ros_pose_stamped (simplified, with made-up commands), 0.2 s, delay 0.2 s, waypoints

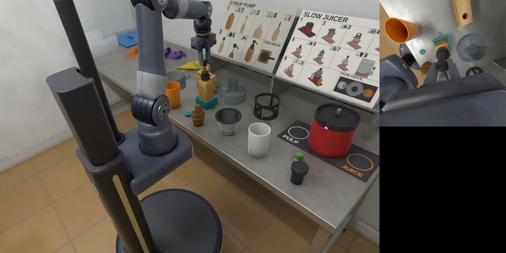R 451 124 241, -1 0 -100, 100 -7 -1, 28. Base. Camera -293 -681 727, 48 62 -62, 75 -66 -9
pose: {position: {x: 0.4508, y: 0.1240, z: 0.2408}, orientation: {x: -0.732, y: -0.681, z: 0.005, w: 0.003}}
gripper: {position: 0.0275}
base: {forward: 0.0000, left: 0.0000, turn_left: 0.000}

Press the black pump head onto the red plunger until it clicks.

pose: {position: {x: 0.4502, y: 0.1244, z: 0.2310}, orientation: {x: -0.730, y: -0.683, z: 0.005, w: 0.003}}
gripper: {position: 0.0182}
base: {forward: 0.0001, left: -0.0001, turn_left: 0.000}
